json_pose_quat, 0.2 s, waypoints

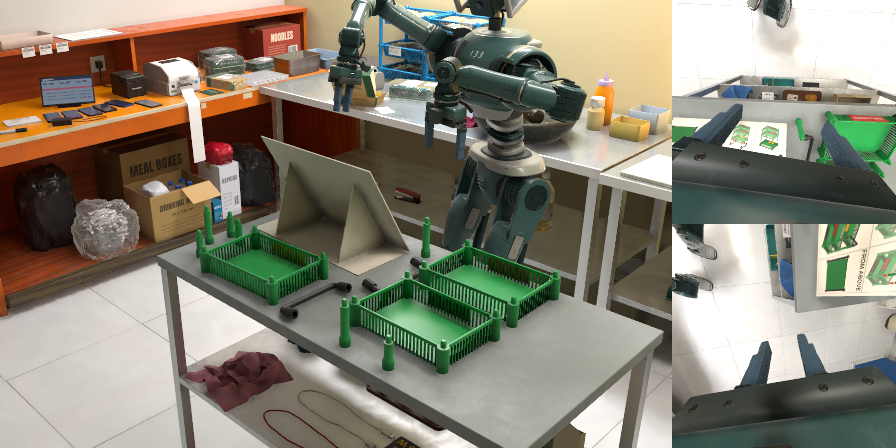R 488 -98 1123, 20 13 -97, 82 52 24, 37. L 356 321 1099, 1 0 -100, -23 97 -1, 110. Base. Camera 1283 2043 1726, -31 -86 -40, -94 34 -1
{"right": {"position": [0.488, -0.098, 1.123], "rotation": [0.058, 0.480, 0.869, 0.107], "gripper": 0.037}, "left": {"position": [0.356, 0.321, 1.099], "rotation": [0.003, -0.116, 0.993, -0.003], "gripper": 0.110}, "base": [0.000, 0.000, 0.000]}

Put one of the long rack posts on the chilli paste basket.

{"right": {"position": [0.502, -0.050, 1.097], "rotation": [0.037, 0.542, 0.826, 0.147]}}
